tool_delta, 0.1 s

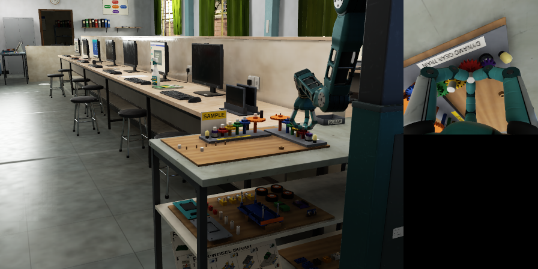R 445 408 1743, -1 100 -1, -44 -1 -90, 10, tips 0 -13 135, 12 7 135, -12 7 135. Base. Camera 1241, 0 24 97, 100 0 0

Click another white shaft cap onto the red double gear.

R500500510500500500490t500509494i487493490m513492490 B500500500
